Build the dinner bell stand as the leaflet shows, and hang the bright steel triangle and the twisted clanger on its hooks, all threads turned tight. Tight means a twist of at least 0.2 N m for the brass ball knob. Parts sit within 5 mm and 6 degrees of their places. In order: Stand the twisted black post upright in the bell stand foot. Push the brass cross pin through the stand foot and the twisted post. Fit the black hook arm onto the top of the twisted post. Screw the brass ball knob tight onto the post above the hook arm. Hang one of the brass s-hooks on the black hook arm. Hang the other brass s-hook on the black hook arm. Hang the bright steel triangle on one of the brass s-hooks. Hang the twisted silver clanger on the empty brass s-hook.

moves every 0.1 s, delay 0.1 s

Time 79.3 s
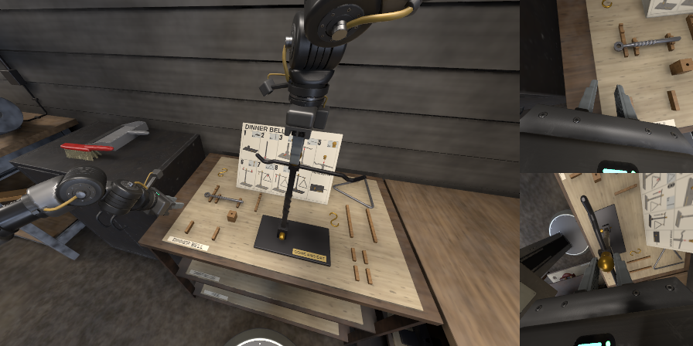C541 R522561335500600500544500590027e574483297 L423632361526580555582512444032e355576287 E500541

R500500501500558500500e501503504
R501500500500557500500e499500500
R501501499500557499500e499500500
R500501499500557499500e498499499
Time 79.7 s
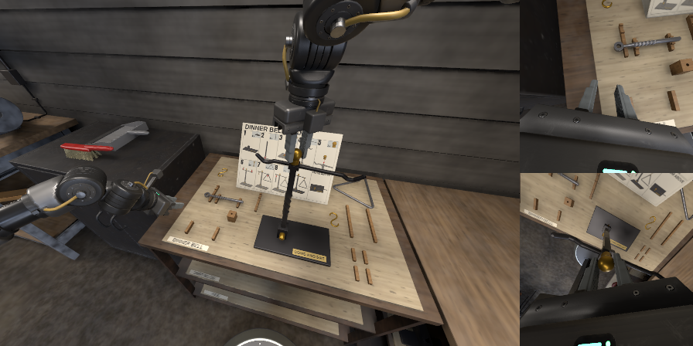C542 R522561335499600500595501532027e575485299 L423632361526580555582512444032e355576287 E500541

R500501500499557499500
R501501501499558499500e498498499
R501500501499557499500
R501500500500558499500e498498498
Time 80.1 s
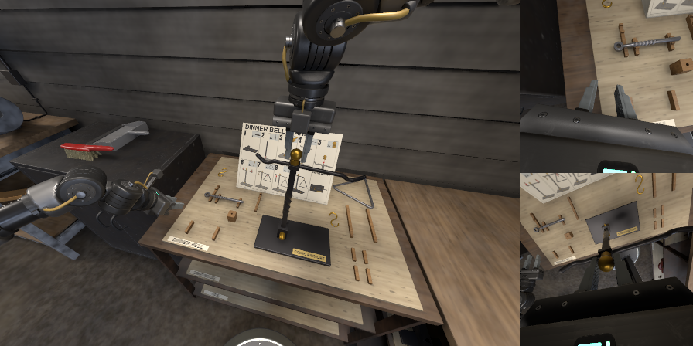C541 R522561336499600500590501457027e576485299 L423632361526580555582512444032e355576287 E500541

R500500499500557499500e499500499
R500500499500558499500e499500499
R500500499499558500500e499499499
R501500500499558500500
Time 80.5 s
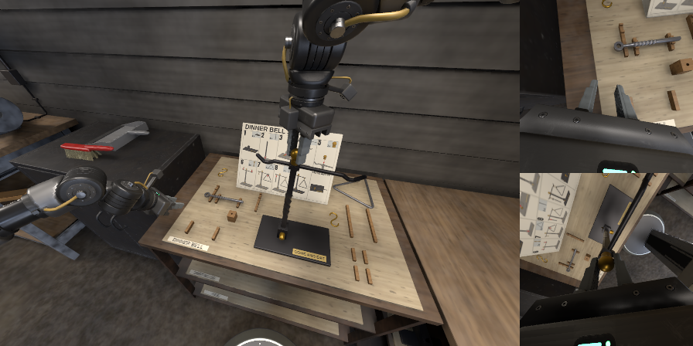C541 R522561335500600500533500406027e575485299 L423632361526580555582512444032e355576287 E500541

R501500500499558500500e500499499
R500500500500557500500
R500501500500558500500e499498499
R500501500500557500500e500499499
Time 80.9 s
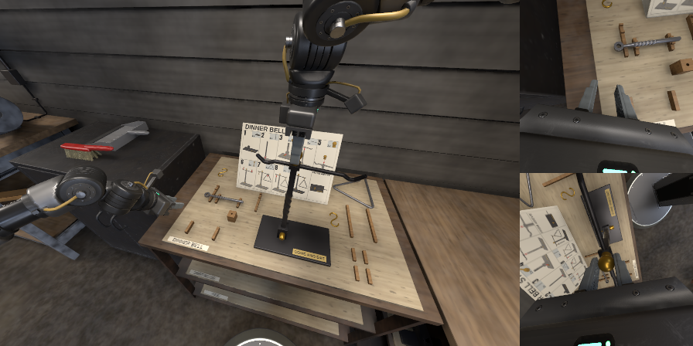C542 R522561335500600500457500409027e575485299 L423632361526580555582512444032e355576287 E500541

R501500500500549500500
R501500500500538500500
R500500501500522500500
R500500500500510500500
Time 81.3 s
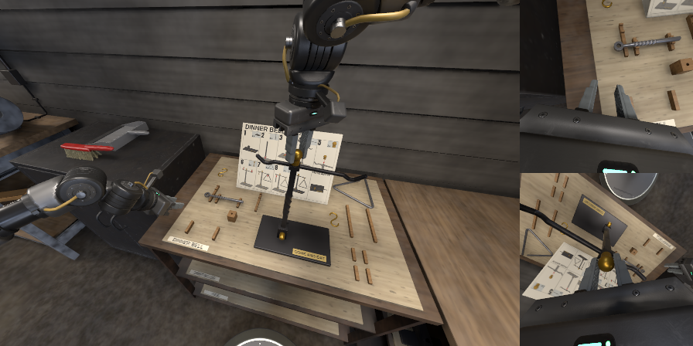C541 R522561335499600500410499455027e576485300 L423632361526580555582512444032e356576287 E500541

hold
hold
hold
R500500500500486500513
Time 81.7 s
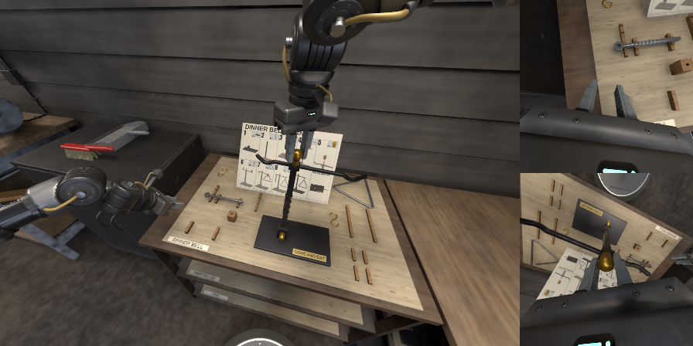C541 R522562335499600500407499464027e576486300 L423632361526580555582512444032e355576287 E500541

R500500500500472500500
R500500500500457500500e496492492
R500500500500448500500
R501500500500443500500
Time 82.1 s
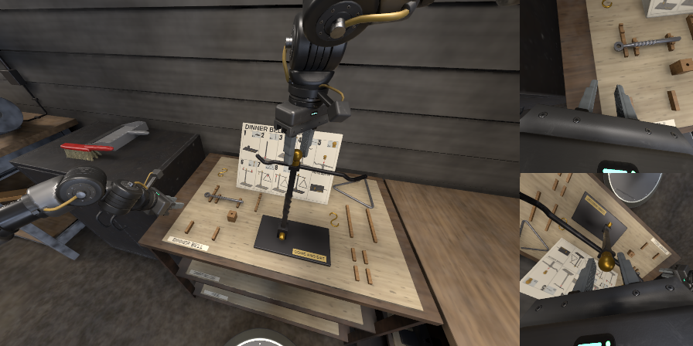C542 R522562335499600500424499436040e575485299 L423632361526580555582512444032e355576287 E500541

R500500500500442500500e496491490
R500500500501441500500
R500499499501442500500
R500499499500441500500
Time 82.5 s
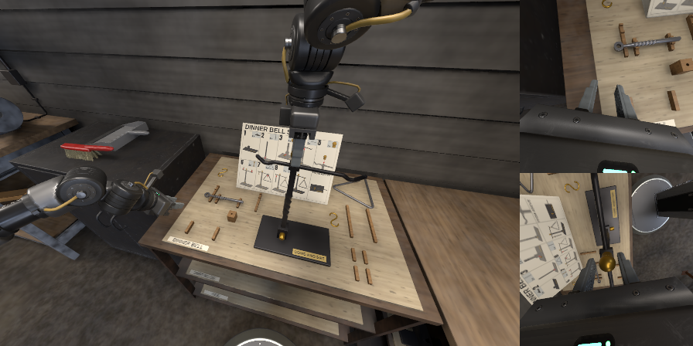C542 R522562336500600500491499400040e573481295 L423632361526580555582512444032e355576287 E500541

R500500500500442500500e494492489
R500500501500442501500
R501500500500441501500
R501499499501442501500e499497496
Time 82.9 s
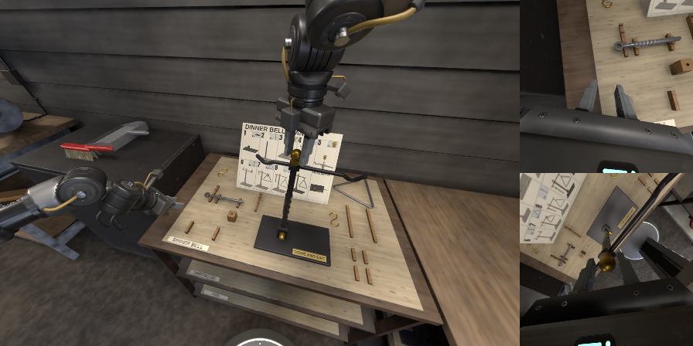C542 R522562336500600499565500424040e571478291 L423632361526580555582512444032e355576287 E500541

R500500500501442500500e500499500
R500500500501441500500
R500500500500441500500e501502502
R500500500500442500500
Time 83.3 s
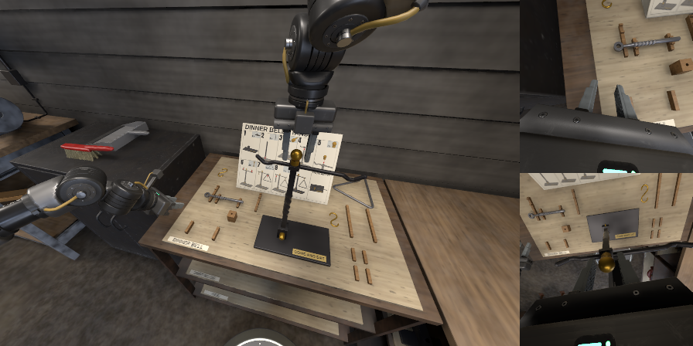C541 R522562336500600500600500493040e570477290 L423632361526580555582512444032e355576287 E500541

R500500500500442501500e502502502
R500500500500442500500
R500500500500441500500e502501502
R500500500501441500500
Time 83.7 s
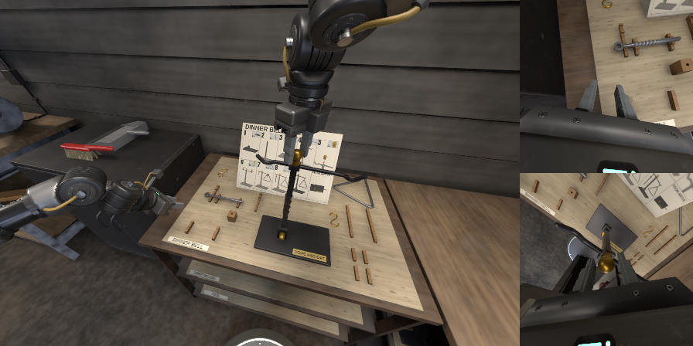C541 R522562335500600499575501566040e570477290 L423632361526580555582512444032e355576287 E500541

R500500500500441501500e503501502
R501500500500442500500
R501500500500443500500e501502501
R500499500500450500500
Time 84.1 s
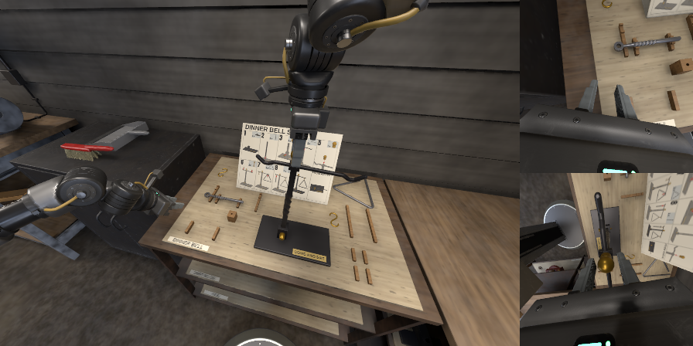C541 R522562336500600500505500600040e570477290 L423632361526580555582512444032e355576287 E500541

R500499500500461501500
R500499500500477500500
R501500499500491500500
R500500499500498500500
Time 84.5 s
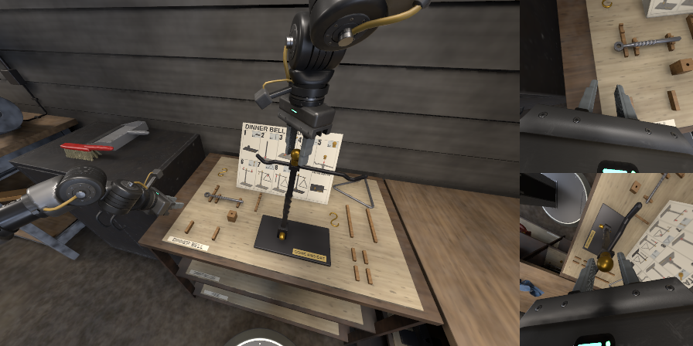C542 R522561336500600500452500588040e570477289 L423632361526580555582512444032e355576287 E500541

hold
hold
R500500500500514500461
R500500500500528500500
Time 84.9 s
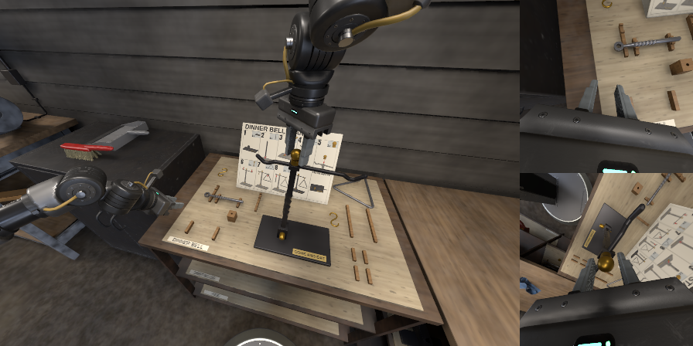C541 R522562335500600500451500587040e570477289 L423632361526580555582512444032e355576287 E500541

R500500500500543500500
R500500500500552500500
R500500500500557500500
R500500500500559500500
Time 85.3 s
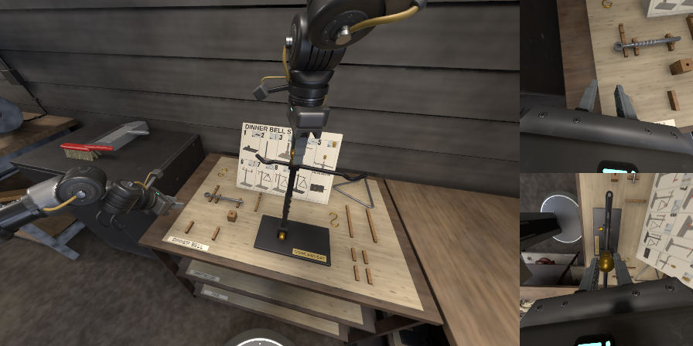C541 R522561335499600500509500600026e572479292 L423632361526580555582512444032e355576287 E500541

R500500500500559500500
R500500500500558500500
R500500500500559500500
R501500500499559500500e502507508
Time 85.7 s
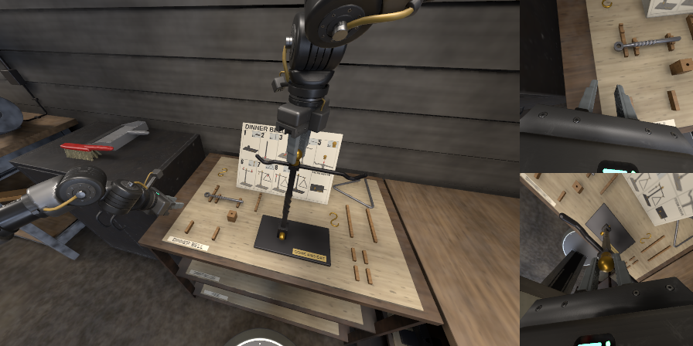C541 R522561335499600500578500563026e574482296 L423632361526580555582512444032e355576287 E500541

R501500500499558500500
R500500500500559500500e500501502
R500500499500559499500
R500500499500558499500e498499499
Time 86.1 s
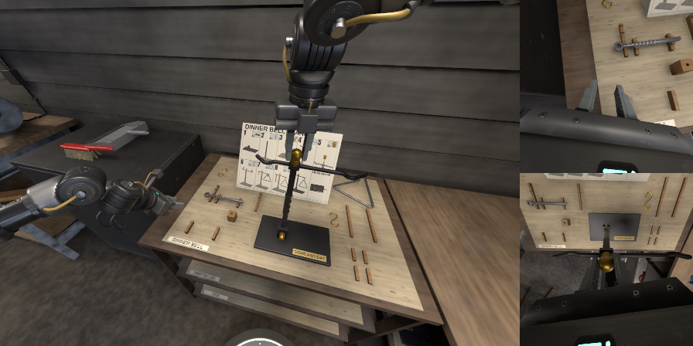C542 R522562336499600500599501488026e575485299 L423632361526580555582512444032e355576287 E500541

R500500500499559500500e499499499
R500500500499558500500
R500500500499559500500e499499500
R501500500499558499500
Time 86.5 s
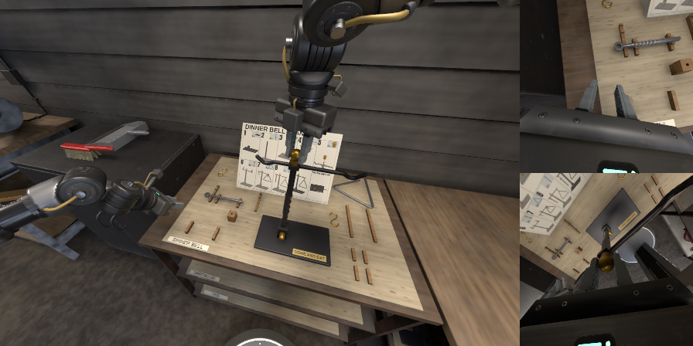C541 R522562335499600500561500421026e575485299 L423632361526580555582512444032e355576287 E500541

R501500500500559499500e498498498
R500500499500558500500e500500500
R500500499500559500500e499498498
R500500500500558500500e500500500
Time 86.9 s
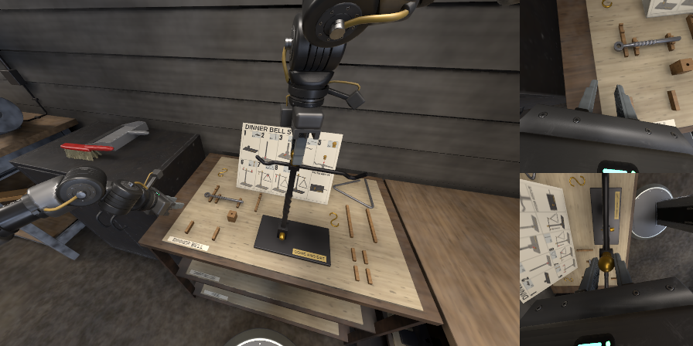C541 R522562335500600500486500401026e575485299 L423632361526580555582512444032e355576287 E500541

R501500501499559500500e500501501
R501500501500557500500e499499499
R501500500500550500500
R501500499500541500500
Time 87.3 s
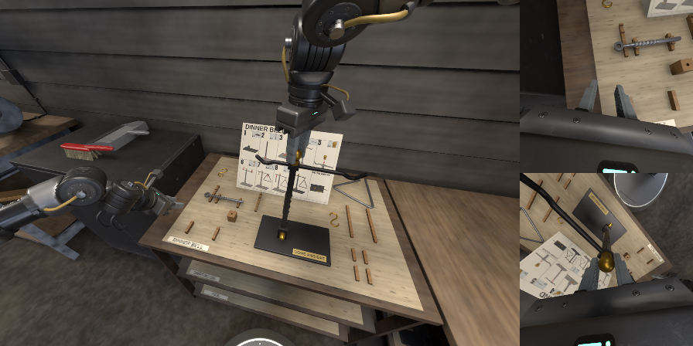C542 R522562335500600500421500439027e575485299 L424632361526580555582512444032e356576287 E500541

R501500501500525500500
hold
hold
hold
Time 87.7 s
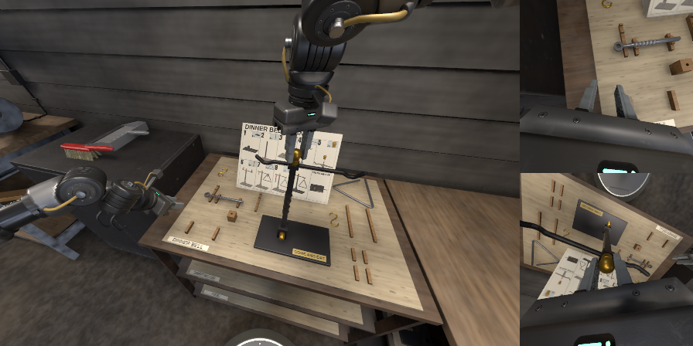C541 R522562335500600500407500464027e576486300 L423632361526580555582512444032e355576287 E500541

hold
R500501500500489500513
R500501500500477500500e498495495
R500501500500464500500
R500500500500457500500
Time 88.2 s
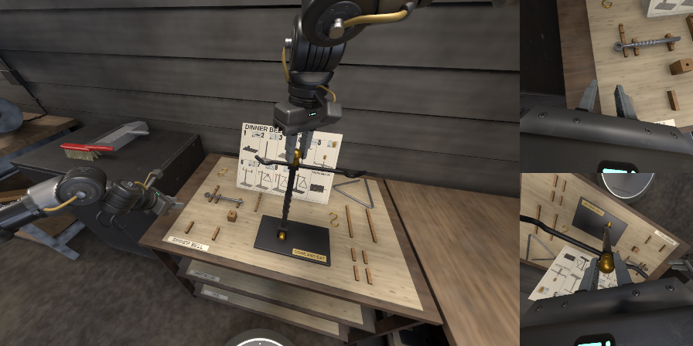C541 R522562336500600500412500452032e575485300 L423632361526580555582512444032e355576287 E500541

R500499500500453501500
R500499500500453501500e497492491
R500500500501453500500
R500500500501453500500
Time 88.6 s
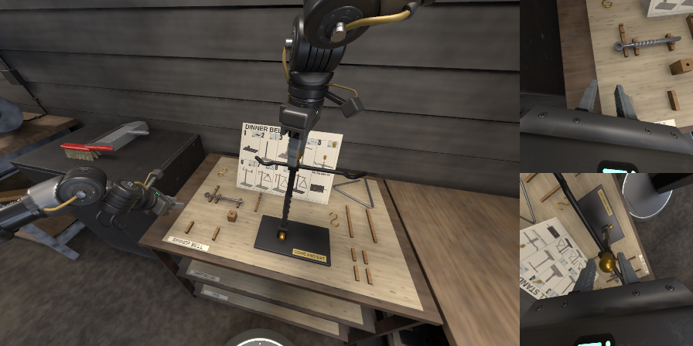C541 R522562336499600499455499411039e574483297 L423632361526580555582512444032e355576287 E500541

R500500499500459500500
R500499500500468500500
R501500500500481500500
hold
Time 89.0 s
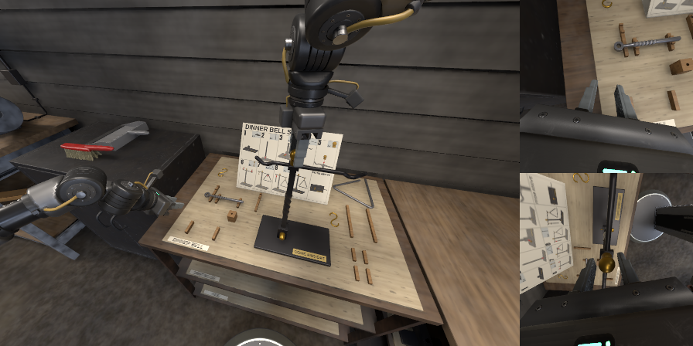C541 R522562336500600500510500400039e573481294 L423632361526580555582512444032e355576287 E500541

hold
hold
R500500500500511500461
R500500500500524500500e501502502
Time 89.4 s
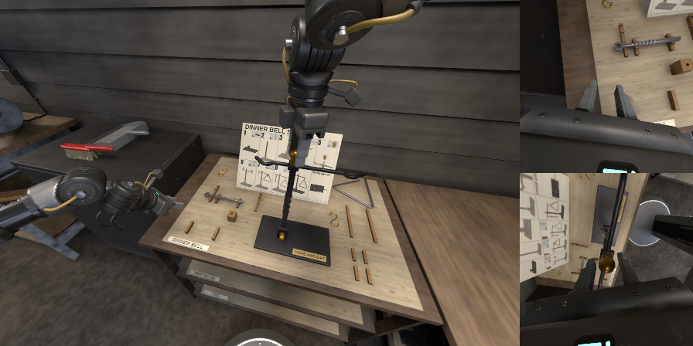C541 R522562336500600499516500401039e573480294 L423632361526580555582512444032e355576287 E500541

R500500500500537500500
R500500500500544500500
R501500500500549500500
R501500500500551500500e503506507
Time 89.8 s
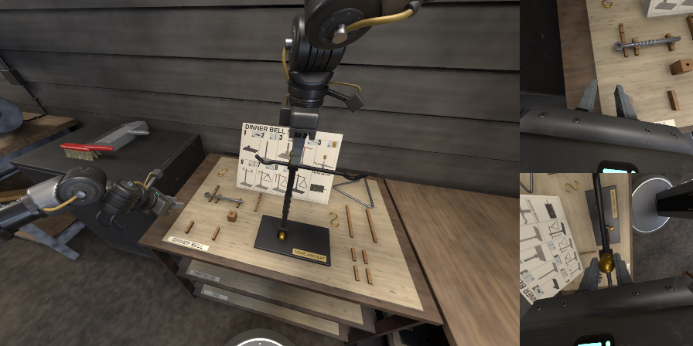C541 R522562335500600500474500403027e574482296 L423632361526580555582512444032e355576287 E500541

R500500501500551500500
R499500502500550500500
R500500502500544500500
R501500502500535500500
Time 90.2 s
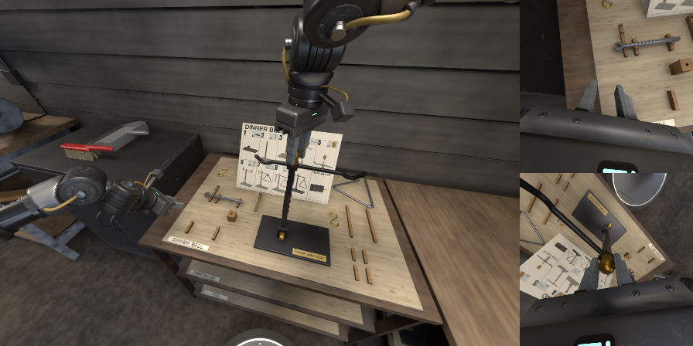C541 R522562335499600500420499440027e575485299 L423632361526580555582512444032e356576287 E500541

R502500501500520500500
R502500500500509500500
hold
hold
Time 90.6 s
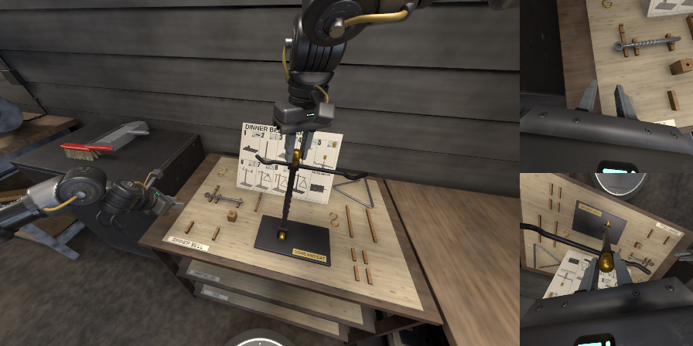C541 R522562336499600500405499469027e576486301 L423632361526580555582512444032e355576287 E500541

R501500500500504500500
R501500500500508500500e498498499
R501500500500511500500
R501500500500511499500
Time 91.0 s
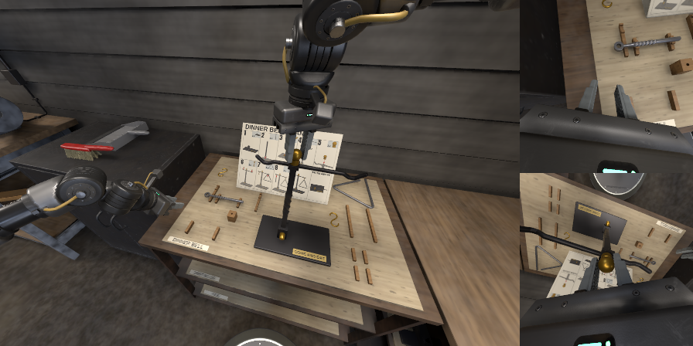C541 R522562335499600500404499474026e576486301 L423632361526580555582512444032e355576287 E500541

hold
R501500501500504500500
hold
hold
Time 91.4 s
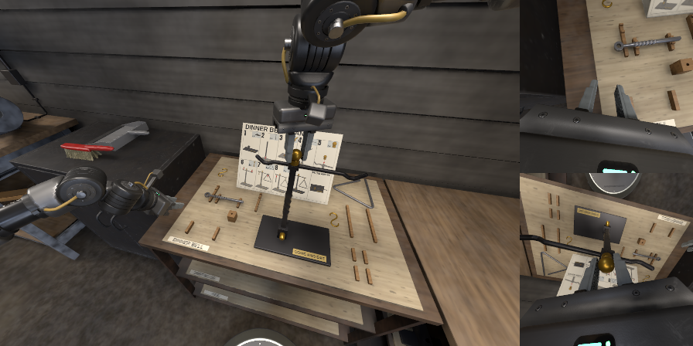C541 R522562335500600500402500482027e576486301 L424632361526580555582512444032e356576287 E500541

R501500500500498500500
R501500500500496500500
R501500500500496500500
hold
hold
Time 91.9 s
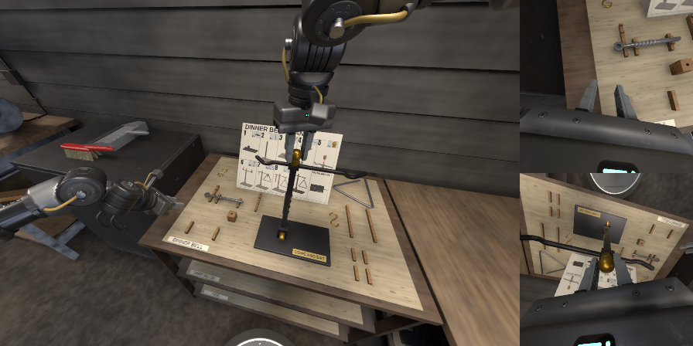C541 R522562335499600500402499479027e576486300 L423632361526580555582512444032e355576287 E500541

R500500500500499500516
hold
hold
hold
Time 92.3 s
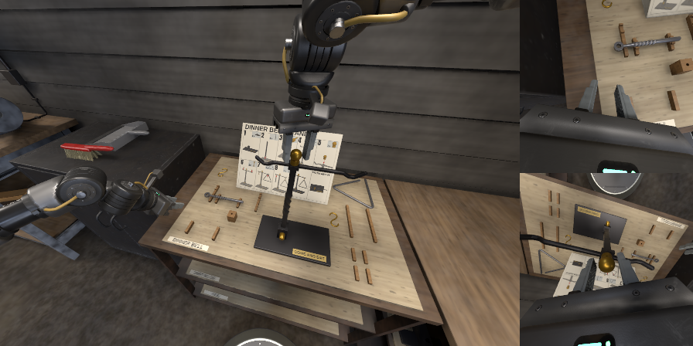C541 R522562335499600500402499478043e576486300 L423632361526580555582512444032e355576287 E500541

hold
hold
R500500500500490500497
R501500500500478500500
R501500500500467500500
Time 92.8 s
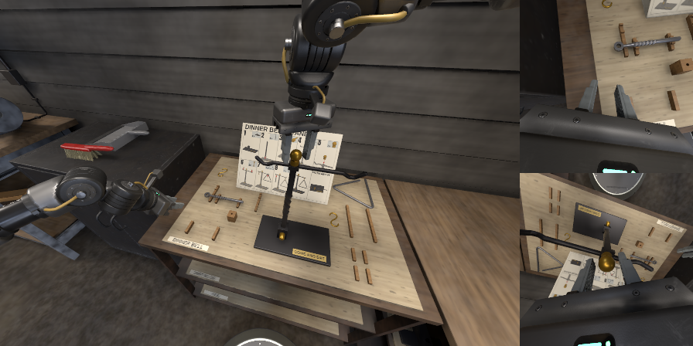C541 R522562335499600500405499470040e576486300 L423632361526580555582512444032e355576287 E500541

R500500500500459500500e497493493
R500500500500455500500
R500499500501456500500
R500500499500462500500
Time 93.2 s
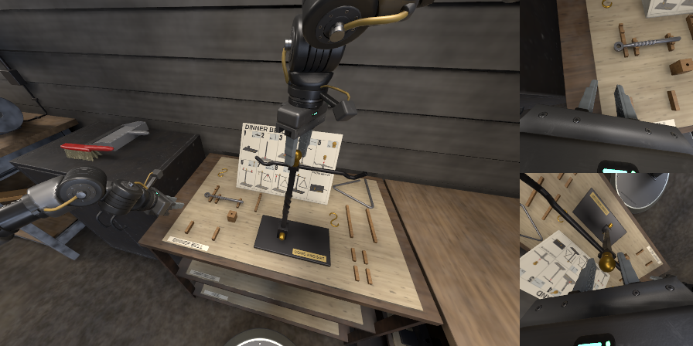C541 R522562336500600499435499424040e575484298 L423632361526580555582512444032e355576287 E500541

R500500500500469500500
R501500500500482500500
hold
hold
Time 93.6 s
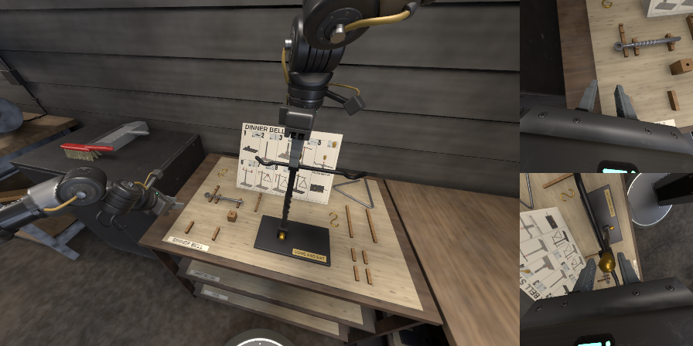C542 R522562335500600499466499406040e574483297 L423632361526580555582512444032e355576287 E500541

hold
R500500500500510500461e500499499
R500500500500522500500
R500500500500534500500
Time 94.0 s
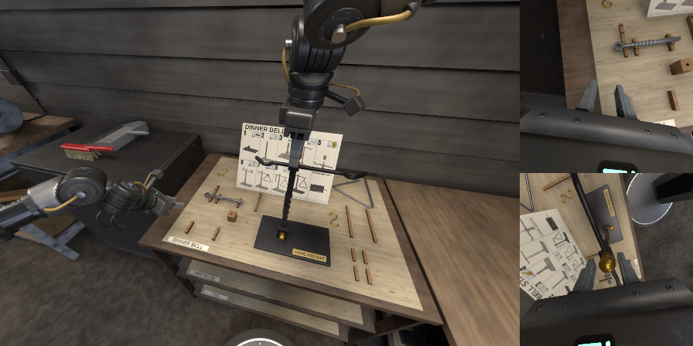C541 R522562335500600500458500409037e574483297 L423632361526580555582512444032e355576287 E500541

R500500500500541500500
R501500500500545500500e503506506
R501500500500545500500
R501500501500540500500
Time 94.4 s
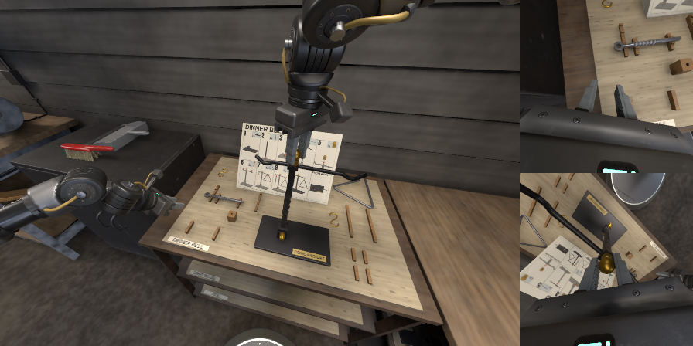C541 R522562335500600500417500444028e575485299 L423632361526580555582512444032e355576287 E500541

R501500502500532500500
R500500502500519500500
R501500501500508500500
R501500500
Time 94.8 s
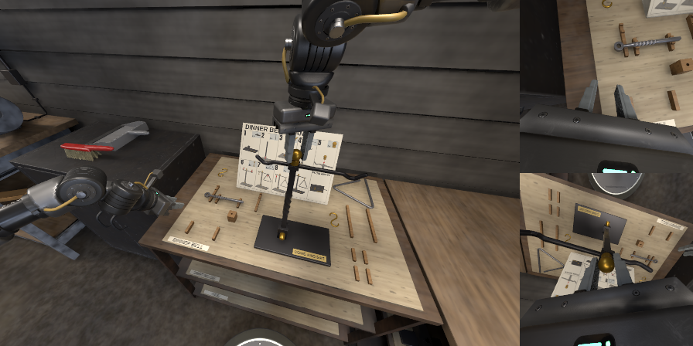C541 R522562335499600500403499477027e576487301 L423632361526580555582512444032e356576287 E500541

hold
hold
R501500500500498500500
R501500500500495500500
hold
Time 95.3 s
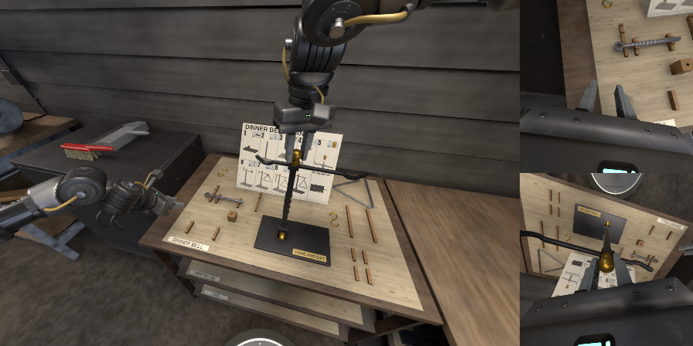C541 R522562335499600500403499476026e576487301 L423632361526580555582512444032e356576287 E500541

hold
hold
R500500500500499500516
hold
hold
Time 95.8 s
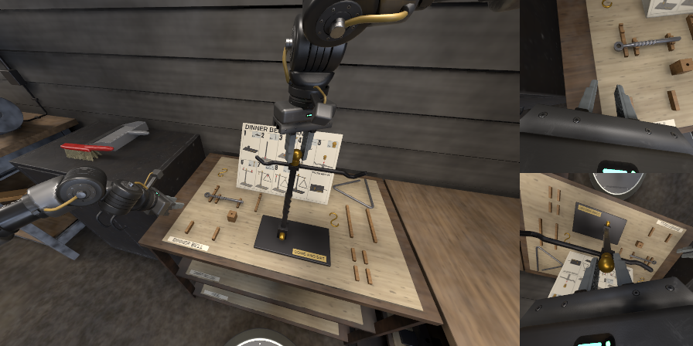C541 R522562336499600500404499473027e576487301 L423632361526580555582512444032e355576287 E500541

hold
hold
hold
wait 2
R500488500500500500504e495491491
